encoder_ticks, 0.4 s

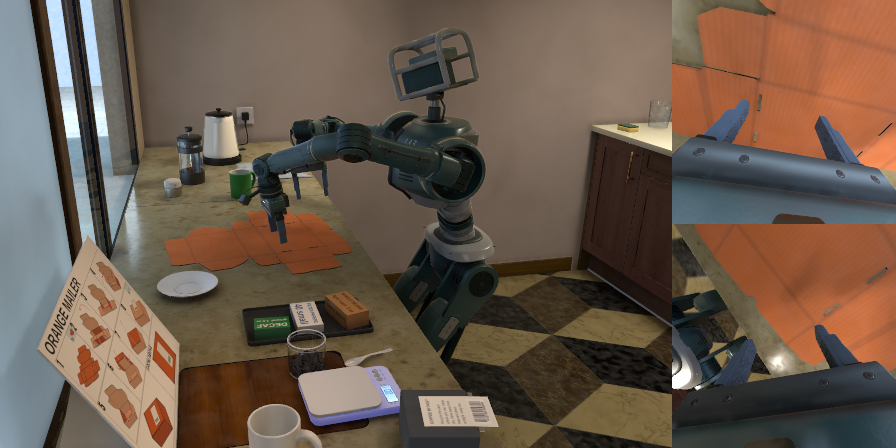R joints 85 50 -75 117 103 -88 -3, 380 -132 98, -8 28 -96, 94 -30 -17, 80. L joints 112 10 -127 71 -50 73 -126, 517 64 47, -14 -2 -99, 16 -99 0, 90. Torso joints 375. Base. Camera 704 1746 692, -20 -92 -34, -98 21 0
3021,2619,1190,3382,3222,1051,2014,80,3318,2159,601,2852,1484,2881,619,90,375,0,0,2048

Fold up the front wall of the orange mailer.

3167,2493,1038,3416,3184,1065,1986,80,3319,2158,598,2853,1487,2879,618,90,374,0,0,2048
